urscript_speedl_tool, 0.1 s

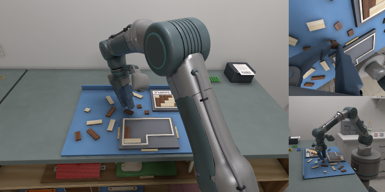R -40 541 627, 27 94 -21, 73 -34 -60, 18. Base. Camera 597, 2 61 79, 100 -4 0

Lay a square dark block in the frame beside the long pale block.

speedl(in_tool([-0.109, 0.221, 0.084, 0.02, -0.43, 1.14]), a=5)
rq_move(209)
set_base([0.000, 0.000, 0.00])
